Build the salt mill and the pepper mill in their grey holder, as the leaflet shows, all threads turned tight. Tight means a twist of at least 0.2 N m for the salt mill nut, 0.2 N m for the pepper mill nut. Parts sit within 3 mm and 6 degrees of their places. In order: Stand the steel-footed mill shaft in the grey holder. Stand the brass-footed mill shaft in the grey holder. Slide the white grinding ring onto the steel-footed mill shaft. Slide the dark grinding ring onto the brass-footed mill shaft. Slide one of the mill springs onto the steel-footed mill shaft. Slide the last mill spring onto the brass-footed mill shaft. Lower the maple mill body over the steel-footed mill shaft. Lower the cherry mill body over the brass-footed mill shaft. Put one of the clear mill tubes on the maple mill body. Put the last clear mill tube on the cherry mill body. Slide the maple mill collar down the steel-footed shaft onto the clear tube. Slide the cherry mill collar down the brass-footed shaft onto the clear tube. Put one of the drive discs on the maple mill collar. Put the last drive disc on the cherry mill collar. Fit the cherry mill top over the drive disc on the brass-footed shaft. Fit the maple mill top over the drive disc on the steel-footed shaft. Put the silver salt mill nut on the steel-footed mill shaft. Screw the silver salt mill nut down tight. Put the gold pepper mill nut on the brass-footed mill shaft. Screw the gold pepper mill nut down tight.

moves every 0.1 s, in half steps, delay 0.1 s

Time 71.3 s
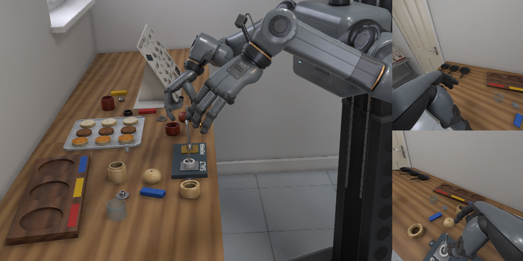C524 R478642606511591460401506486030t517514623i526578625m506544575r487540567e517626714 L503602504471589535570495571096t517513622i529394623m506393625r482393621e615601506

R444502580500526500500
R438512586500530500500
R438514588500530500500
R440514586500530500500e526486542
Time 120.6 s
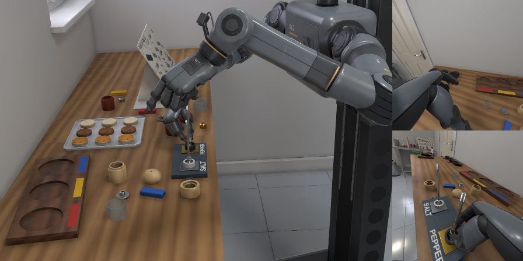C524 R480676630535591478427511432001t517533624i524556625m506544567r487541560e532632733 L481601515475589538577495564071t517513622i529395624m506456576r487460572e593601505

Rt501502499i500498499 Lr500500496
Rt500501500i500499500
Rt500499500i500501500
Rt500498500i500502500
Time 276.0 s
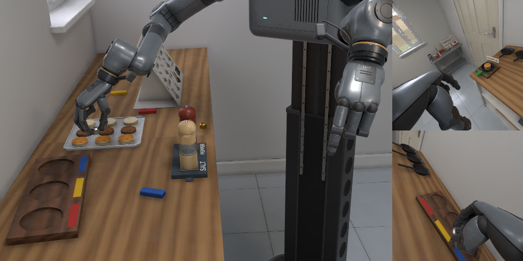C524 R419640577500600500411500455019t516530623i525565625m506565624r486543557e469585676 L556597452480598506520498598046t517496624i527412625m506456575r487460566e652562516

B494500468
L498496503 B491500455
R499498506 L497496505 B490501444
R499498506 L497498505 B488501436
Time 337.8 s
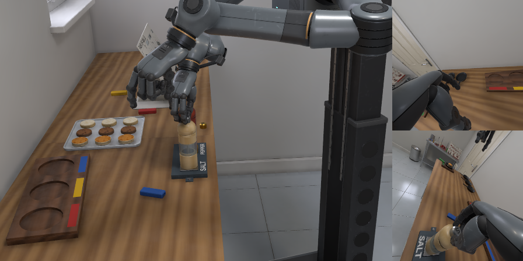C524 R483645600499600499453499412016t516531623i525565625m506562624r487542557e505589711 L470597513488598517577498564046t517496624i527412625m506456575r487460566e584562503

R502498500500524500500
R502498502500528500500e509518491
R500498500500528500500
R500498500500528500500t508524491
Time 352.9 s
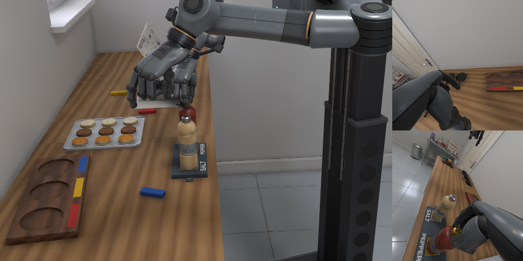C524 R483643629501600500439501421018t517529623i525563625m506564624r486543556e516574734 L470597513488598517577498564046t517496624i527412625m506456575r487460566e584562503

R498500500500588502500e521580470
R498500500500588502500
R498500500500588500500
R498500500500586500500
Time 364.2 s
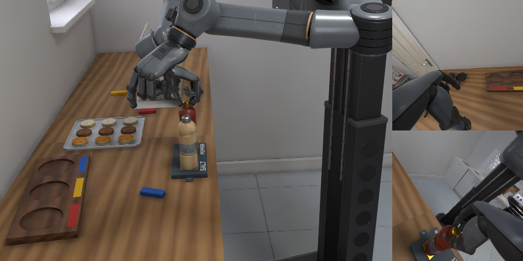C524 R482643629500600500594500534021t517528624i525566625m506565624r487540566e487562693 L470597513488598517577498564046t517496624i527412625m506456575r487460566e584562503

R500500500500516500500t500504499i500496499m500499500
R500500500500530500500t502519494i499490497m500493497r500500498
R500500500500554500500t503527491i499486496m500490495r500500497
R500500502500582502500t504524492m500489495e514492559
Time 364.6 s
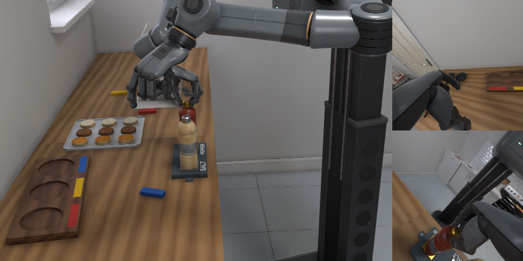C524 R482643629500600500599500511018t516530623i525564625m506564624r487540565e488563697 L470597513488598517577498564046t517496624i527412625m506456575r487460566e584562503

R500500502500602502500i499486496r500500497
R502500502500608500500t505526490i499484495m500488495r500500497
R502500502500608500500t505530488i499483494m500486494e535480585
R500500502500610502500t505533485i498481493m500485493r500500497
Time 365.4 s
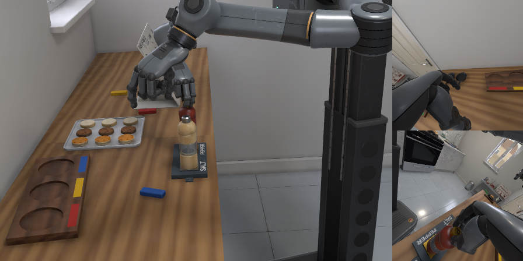C524 R482643630500600501521501402017t515531623i525564625m506563624r487541558e501554726 L470597513488598517577499564046t517496624i527412625m506456575r487460566e584562503

R502502500500568500500t506528488i499483494m500487494r500501499e538530538
R502502500500568502500t506526490i499484495m500488495e551562541
R502502502500578502500r500501499
R500502502500588502500t505525490m500489495
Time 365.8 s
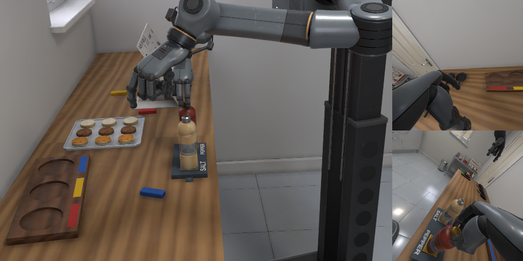C524 R483643630502600501461501408017t517530623i525564625m506563624r486542557e510565734 L470597513488598517577498564046t517496624i527412625m506456575r487460566e584562503

R500500500500598504500
R500500500500606504500
R498500500500610504500
R500500500500610502500
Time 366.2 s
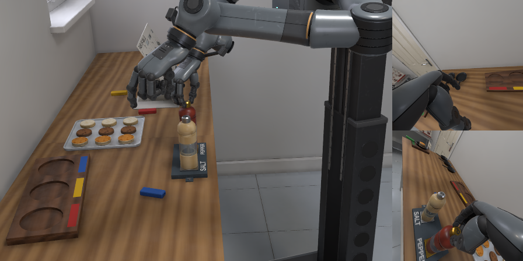C524 R483643629501600500412501452017t517530623i525564625m506563624r486542556e520586730 L470597513488598517577498564046t517496624i527412625m506456575r487460566e584562503

R500500502502604502500e514594420
R502500502504586502500
R502500500504566502500
R500500500502544500500
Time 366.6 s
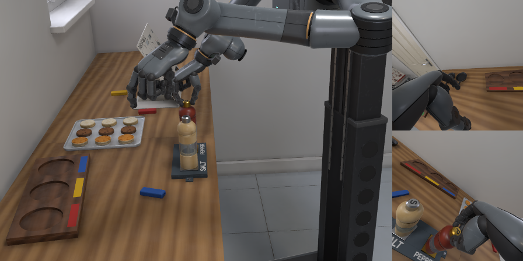C524 R483643629500600500401500514017t517530623i525564625m506563624r486542556e523603715 L470597513488598517577498564046t517496624i527412625m506456575r487460566e584562503

R500498502502526500500t504523492i499486495m500490496r500501500
Rt503518494i499488496m500493497
hold
R502500500500500500500
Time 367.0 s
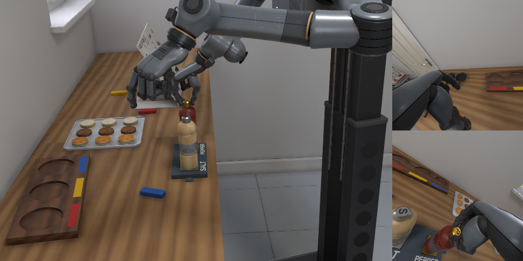C524 R483643629500600500403500526017t517530623i525564625m506563624r486543556e523605711 L470597513488598517577498564046t517496624i527412625m506456575r487460566e584562503

Rt504519494
Rt504521493i499487496m500492497
Rt504522492m500491496
Rt503517495i499490497m500493497
R502498500500498500500t501506499i500496499m500498499
R502498498500492500500t500499500i500501500m500501500
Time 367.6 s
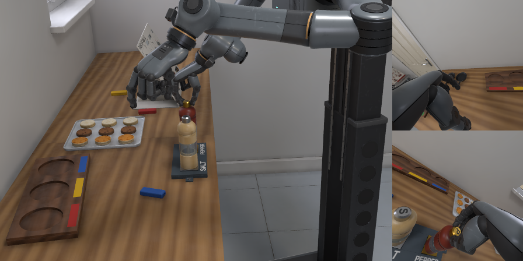C524 R483643629500600500403500526018t517530623i525565625m506563624r486543556e524605711 L470597513488598517577498564046t517496624i527412625m506456575r487460566e584562503

R502500498500476500500t500499500i500501500m500501500e490480523
R500500500500456500500t500499500i500502500m500502500
R498500502500428500500t500498500i500502500m500502500
R498500502500404498500t500497500i500502500m500503500e485416586
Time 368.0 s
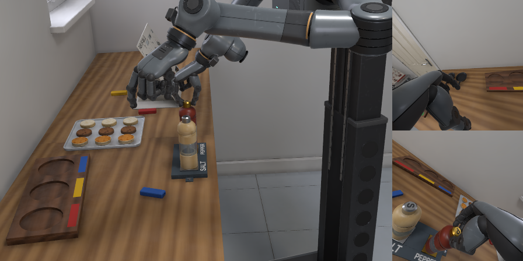C524 R483644629500600500400500501022t517528623i525567625m506565624r486543556e522598720 L470597513488598517577498564046t517496624i527412625m506456575r487460566e584562503

R500498502500392498500
R500498502498390498500r500498504e479392567
R500500500498390498500m500501500r500499505
R498500500498392498500r500499505
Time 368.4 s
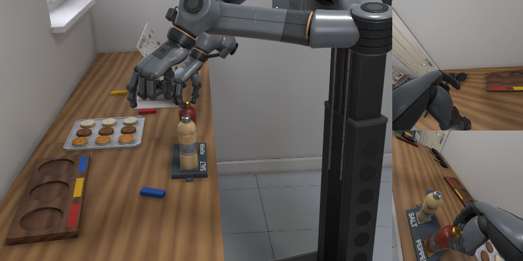C524 R483644629500600501436501423027t517525623i526569625m506568624r487542560e516576734 L470597513488598517577499564046t517496624i527412625m506456575r487460566e584562503

R498498498498404498500r500499505
R496498500498418498500
R498500500500426498500r500499503
R496500502500428500500r500499502
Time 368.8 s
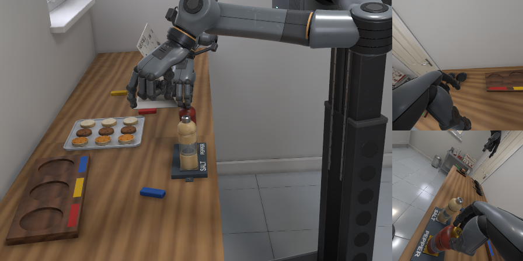C524 R483644630500600501488501401027t517525623i526569625m506568624r487541564e506559731 L470597513488598517577499564046t517496624i527412625m506456575r487460566e584562503

R498498500500428498500
R500498500500422498500r500500501
R502496498500410498500r500500501
R500496496500398496500m500501500
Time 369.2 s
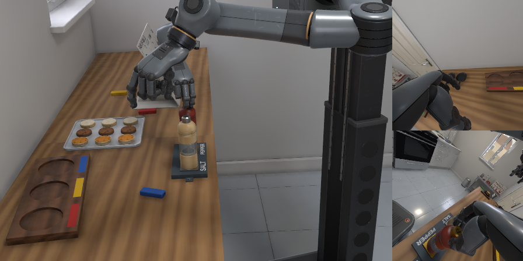C524 R482644630499600500542501409027t517525623i526569625m506568624r487540566e498556722 L470597513488598517577499564046t517496624i527412625m506456575r487460566e584562503

R500496496500392496500
R500498496500388498500
R500498498502388498500
R500498498502394500500e471510413
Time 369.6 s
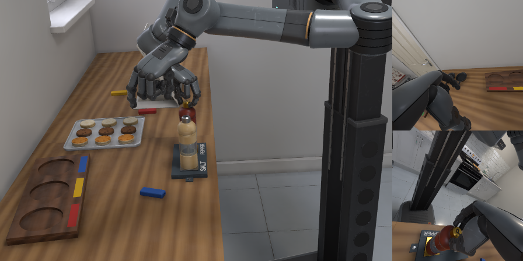C524 R482644630500600499594500467028t517525623i526569625m506569624r487540567e490562705 L469597513488598517577499564046t517496624i527412625m506456575r487460566e584562503

R500498498502410500500
R500498498502428500500
R500500500502452500500
R502500502502472500500
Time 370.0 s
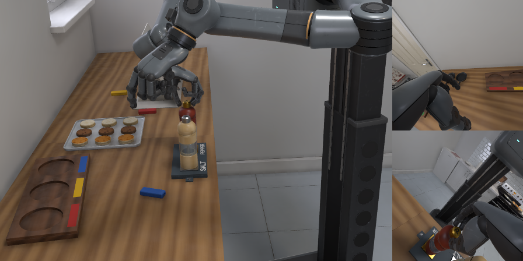C524 R482643629500600500596500528028t517525623i526569625m506569624r487540567e487563694 L470597513488598517577498564046t517496624i527412625m506456575r487460566e584562503

R500500502500488500500
R500500500500496500500
hold
hold
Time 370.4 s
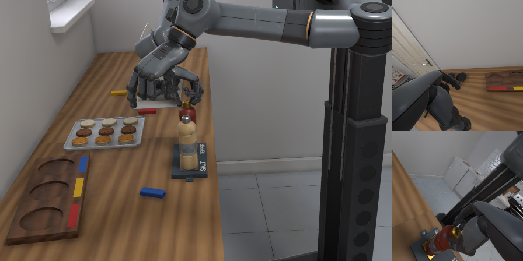C524 R482643629501600500593500536028t517525623i526569625m506569624r487540567e487563692 L470597513488598517577498564046t517496624i527412625m506456575r487460566e584562503

R500498500500502500500t500504500i499494499m500496500
R500500500500504500500i499493499
R500500500500508500500t500504500m500496500
R500500500500512500500t500499500i500501500m500496500
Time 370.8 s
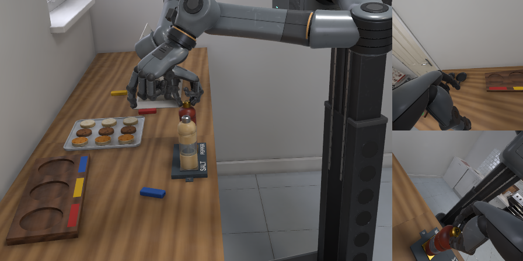C524 R482643629500600500594500533021t517528624i525565625m506566624r487540567e487563693 L470597513488598517577498564046t517496624i527412625m506456575r487460566e584562503

R500500500500524500500i500501500m500496500e501494514
R500500500500542500500t500501500i500499500m500501500
R500500500500570502500t501514497i499492498m500495498r500500499
R500500502500596502500t502526492i499486496m500490495r500500497e520494572
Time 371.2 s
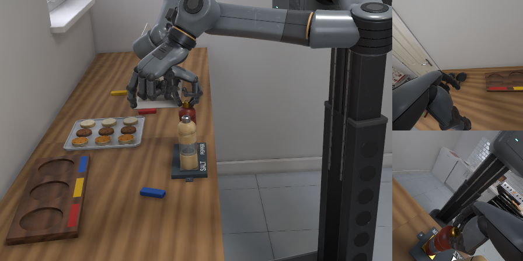C524 R482643629500600501600500501020t517529623i525565625m506565624r487540566e488562699 L470598513488598517577498564046t517496624i527412625m506456575r487460566e584562503

R500500504500608500500t504533487i499482494m500485493
R502502504498610500500t505532486m500484493r500500497
R502500502498610500500t506533486i498481493m500484493r500500497e539476584
R502502500500608500500r500500497
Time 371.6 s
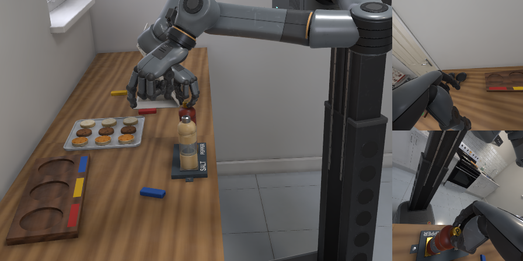C524 R482643630500600501569500428016t515531623i525564625m506564624r487540562e495559717 L470597513488598517577498564046t517496624i527412625m506456575r487460566e584562503

R502502500500592502500t506532486r500500497
R502502500500578502500t506531487i498482494r500500497
R500504500500572502500t506529488i499483494m500486494
R500502500498570500500t506528489r500501498
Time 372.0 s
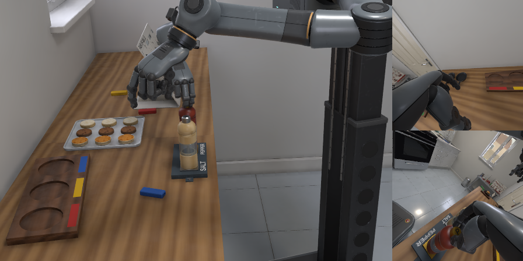C524 R482643630500600501514501401017t516531623i525564625m506563624r487540559e502555727 L470597513488598517577498564046t517496624i527412625m506456575r487460566e584562503

R502502500498570500500t505527490i499484495m500487495e546552537
R502502500500574502500t504526490i499485495m500488495r500501499
R502502500500584502500t504525490m500489495r500501499
R502502500500594502500t504524491i499486495r500501499
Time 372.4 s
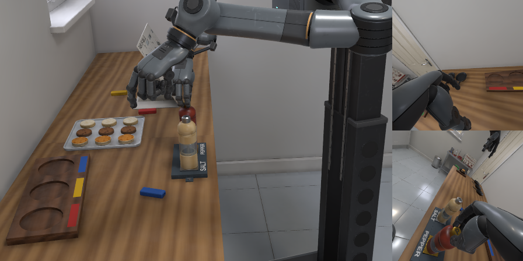C524 R483643629501600500460501409017t516530623i525564625m506563624r487541557e512568734 L470597513488598517577498564046t517496624i527412625m506456575r487460566e584562503

R500502500500602502500t505523491r500501499
R500502500500608502500r500501499
R500500500502612502500
R500500500502608502500t504526490i499485495
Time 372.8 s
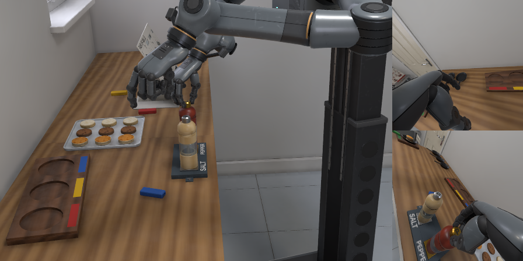C524 R483644629501600499407501464017t517530623i525564625m506563624r486543556e521590728 L470597513488598517577498564046t517496624i527412625m506456575r487460566e584562503

R502500500502592502500t504528489i499484495m500488495e513582418
R502500500502576502500
R502500500504554500500
R502500500504534500500
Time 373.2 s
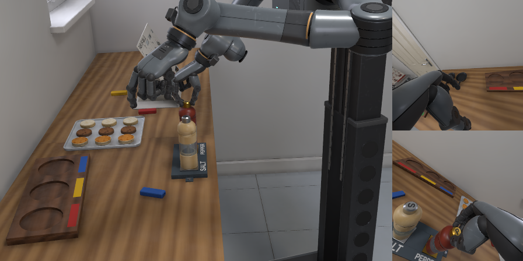C524 R483644629500600499402500519017t516530623i525564625m506563624r486543556e524604713 L470597513488598517577498564046t517496624i527412625m506456575r487460566e584562503

R502500500502516500500t505527490
hold
hold
Rt505526490i499485495m500488495
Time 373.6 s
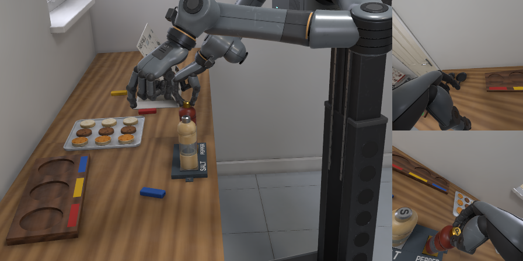C524 R483644629500600500404500526017t517530623i525564625m506563624r486543556e524606711 L470597513488598517577498564046t517496624i527412625m506456575r487460566e584562503

Rt504524491m500489495
R502500502500498500500t502512497i499493498m500495498
R504500502500494500500t499500500i500500501m500500501
R504500502500484500500t500499500i500501500m500501500
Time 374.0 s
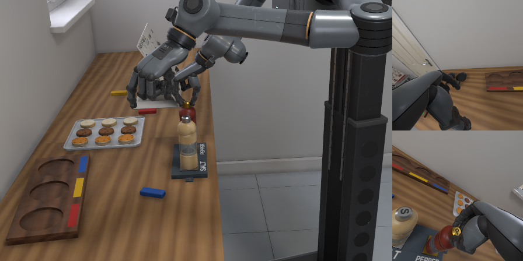C524 R483643629500600500403500524019t517529623i525565625m506564625r486543556e524606711 L470597513488598517577498564046t517496624i527412625m506456575r487460566e584562503

R502500502502468500500t500499500i500501500m500502500e490474535
R498502504500442500500t500498499i500502499m500502499
R496502502500414498500t500497500i500503500m500503500
R498500502500398498500t500496500i500503500m500504500e483408584
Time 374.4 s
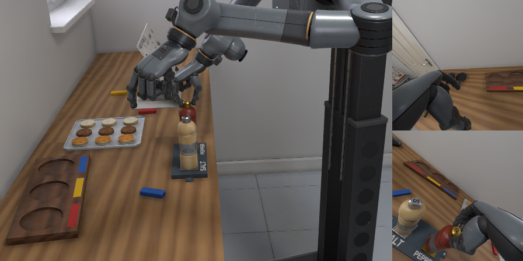C524 R483644629500600501404501473025t517526623i525569625m506567624r486543556e522596723 L470597513488598517577498564046t517496624i527412625m506456575r487460566e584562503

R500498502498396500500i500502500m500502500r500500501
R498498500498396500500r500499505
R498500498500392498500i500499499r500497506
R498498498500400498500r500498507e451396511
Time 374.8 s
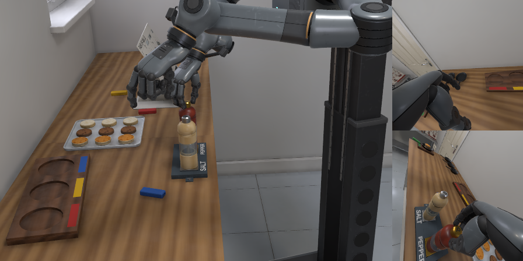C524 R484644630500600502443501418029t517524623i526570625m506569624r487541560e516575734 L470597513488598517577499564046t517496624i527412625m506456575r487460566e584562503

R496498500498412498500r500499505
R494498501498418498500
R496498500498424498500r500500502
R496496500500428498500
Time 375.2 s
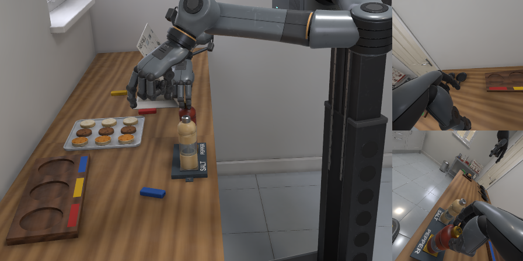C524 R483644630500600500500500400028t517524623i526569624m506569624r487540565e505557730 L470597513488598517577499564046t517496624i527412625m506456575r487460566e584562503

R498498498500428498500r500500501
R500498498500420498500r500500501
R502496498500412498500
R500496496500402498500
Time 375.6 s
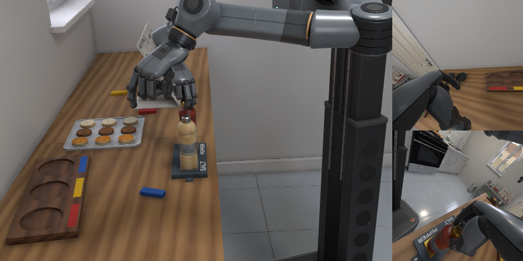C524 R482644630499600500555501417028t517524623i526569624m506569624r487540567e497556721 L470597513488598517577499564046t517496624i527412625m506456575r487460566e584562503

R500498496500398498500
R500498496500396498500e463520417
R500496496500396498500
R500496496502408498500
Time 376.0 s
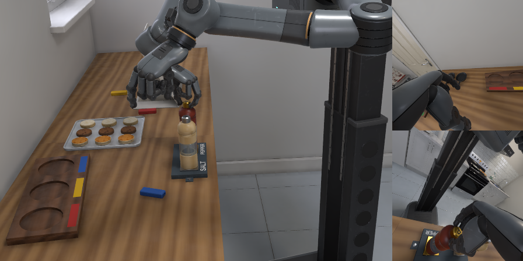C524 R482644629500600499597500477028t517524623i526569624m506569624r487540567e490561705 L469597513488598517577499564046t517496624i527412625m506456575r487460566e584562503

R500498498502426500500
R500500498502446500500e487496453
R500500500500466500500
R500498500500484500500
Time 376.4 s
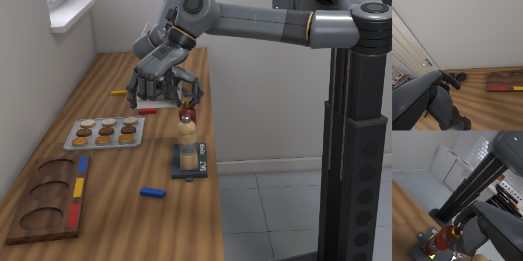C524 R482644629500600500598500519028t517524623i526569624m506569624r487540567e487561695 L470597513488598517577498564046t517496624i527412625m506456575r487460566e584562503

hold
hold
hold
Rt500504500i500496500m500495500
R500502502500504502500
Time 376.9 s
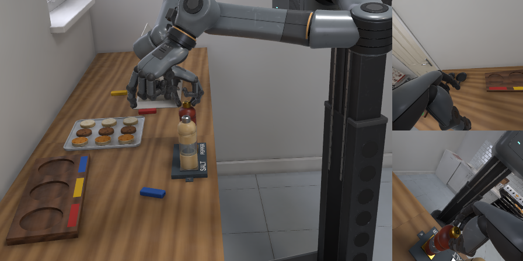C524 R482643629501600500598499521027t517525623i525568624m506568624r487540567e487561694 L470597513488598517577498564046t517496624i527412625m506456575r487460566e584562503

R500502502500506502500t500504500i500496500m500495500
R500500502500510500500t500504500i500501500m500498500
R500500500500524500500t500499500i500501500m500499500
R500500500500544500500t501512497i500494499m500494498r500500499
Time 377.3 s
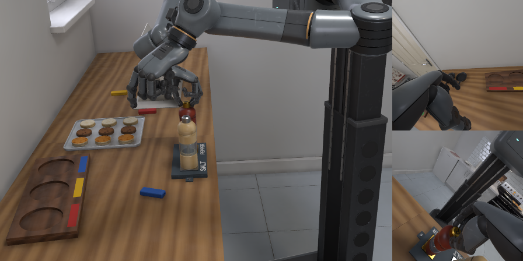C524 R482644629500600500599500511022t517528624i525567624m506564625r487540567e487561697 L470597513488598517577498564046t517496624i527412625m506456575r487460566e584562503

R500500502500570500500t503524491i499487496m500488494r500500497
R500500504500594500500t503525491i499487496m500488494e524492574
R502500504500604500500t504525491i499487496m500488495r500500497
R504500504500606500500t504527489i499485495m500487494r500500497e535478581
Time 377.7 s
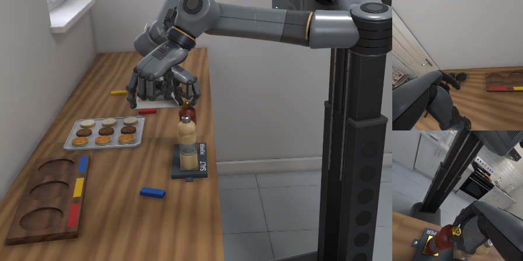C524 R482644629500600501586501450017t516531623i525565624m506562624r487540564e492560711 L469597513488598517577498564046t517496624i527412625m506456575r487460566e584562503

R504500502500606500500t505531486i499483494m500486493r500500497
R502502502500604502500t505531487r500500497
R502502502500590502500t505530487m500485493r500500497
R504502502498576502500
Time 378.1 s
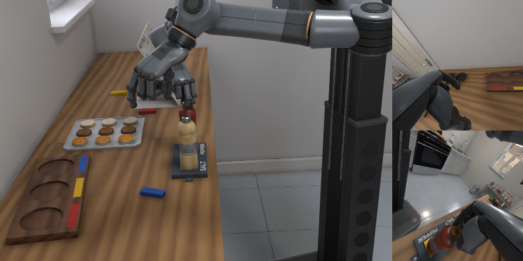C524 R482644630500600501529501404016t516531623i525565624m506562624r487540560e500555725 L470597513488598517577498564046t517496624i527412625m506456575r487460566e584562503

R504502502498570500500r500501498
R504502500498570500500e547548541
R504502500500570502500
R504502500500578502500r500501499
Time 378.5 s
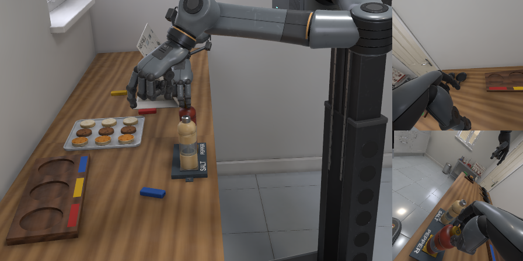C524 R483644630501600501478501402016t516531623i525565624m506562624r487541558e509562733 L469597513488598517577498564046t517496624i527412625m506456575r487460566e584562503

R504502500500592502500
R502500500500602502500
R502500498500606502500
R500500498500608502500
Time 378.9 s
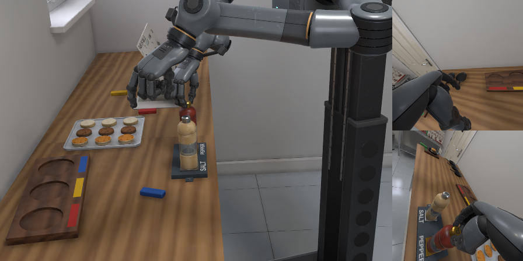C524 R483644629501600500420501441016t516531623i525565624m506562624r487542557e519582732 L470597513488598517577498564046t517496624i527412625m506456575r487460566e584562503

R502500500500608502500e518602428
R502498498502600502500
R504498498502586502500
R504498498502564502500
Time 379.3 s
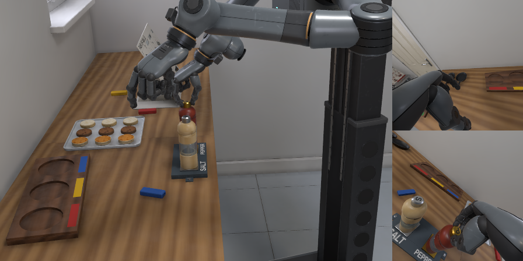C524 R483644629500600499400500509016t516531623i525565624m506562624r487542557e522602717 L470597513488598517577498564046t517496624i527412625m506456575r487460566e584562503

R504498500502544500500
R502498500502526500500e501514472
Rt506529487m500486493r500501499
hold
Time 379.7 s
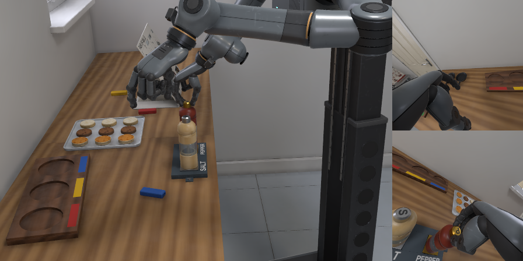C524 R483644629500600500405500530016t516531623i525565624m506562624r486542557e523606710 L470597513488598517577499564046t517496624i527412625m506456575r487460566e584562503

hold
hold
hold
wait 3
R500496500500498500500t502515495i499491497m500492497
